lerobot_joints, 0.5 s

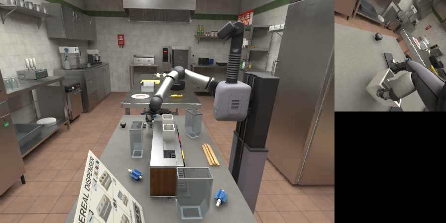R joints 113 16 50 93 -93 -85 140, 520 -89 81, 0 0 -100, 36 -93 0, 48, tips 13 10 105, 20 70 105, 6 70 105, -8 35 48. Torso joints 736. Base. Camera 436 1031 563, -2 -94 -33, -100 2 2
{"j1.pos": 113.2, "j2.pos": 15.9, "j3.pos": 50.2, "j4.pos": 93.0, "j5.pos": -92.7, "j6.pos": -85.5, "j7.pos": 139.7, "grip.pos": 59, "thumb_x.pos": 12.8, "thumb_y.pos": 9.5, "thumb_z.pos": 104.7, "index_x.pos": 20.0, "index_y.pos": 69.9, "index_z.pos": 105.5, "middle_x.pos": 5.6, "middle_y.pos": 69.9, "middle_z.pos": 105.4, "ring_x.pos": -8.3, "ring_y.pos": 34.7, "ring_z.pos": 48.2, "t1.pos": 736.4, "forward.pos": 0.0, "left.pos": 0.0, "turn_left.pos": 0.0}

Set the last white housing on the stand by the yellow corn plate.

{"j1.pos": 127.7, "j2.pos": 21.8, "j3.pos": 58.8, "j4.pos": 96.7, "j5.pos": -91.9, "j6.pos": -84.6, "j7.pos": 109.8, "grip.pos": 41, "thumb_x.pos": 15.7, "thumb_y.pos": 45.6, "thumb_z.pos": 94.7, "index_x.pos": 18.6, "index_y.pos": 51.6, "index_z.pos": 102.6, "middle_x.pos": 4.9, "middle_y.pos": 50.3, "middle_z.pos": 100.4, "ring_x.pos": -8.3, "ring_y.pos": 35.2, "ring_z.pos": 47.9, "t1.pos": 736.4, "forward.pos": -0.1, "left.pos": 0.0, "turn_left.pos": 0.0}
